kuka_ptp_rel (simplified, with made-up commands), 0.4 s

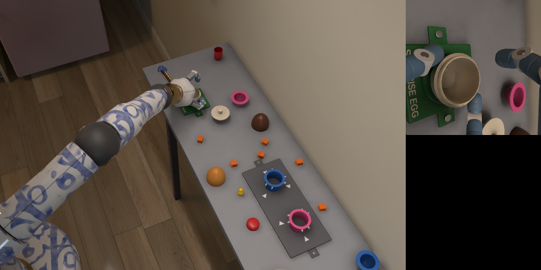R joints -30 73 28 58 97 -10 -62, 628 561 57, 50 58 -64, 86 -35 36, 62, tips 0 -42 147, 29 17 145, -35 22 146. Torso joints 542. Base. Camera 429 -417 1181, 14 57 -81, 97 -23 0

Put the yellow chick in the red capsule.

PTP_REL {A1 1.60, A2 -1.92, A3 3.17, A4 1.35, A5 2.12, A6 -2.23, A7 -3.87}
GRIP(83.5)
SET_thumb({thumb_x 0.0, thumb_y -8.8, thumb_z 0.0})
SET_index({index_x 12.4, index_y 6.6, index_z 1.0})
SET_middle({middle_x -7.2, middle_y 3.1, middle_z 0.0})
